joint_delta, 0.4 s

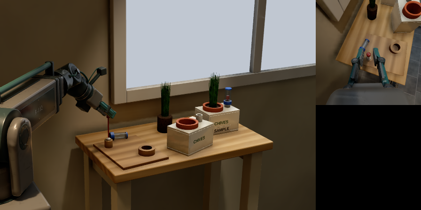R joints -52 88 25 25 -30 -49 -136, 522 459 135, 69 26 -68, 35 -94 0, 25. Torso joints 619. Camera -118 -1067 723, 45 83 -32, 88 -47 2

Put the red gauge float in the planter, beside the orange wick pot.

R501497500500499503501483
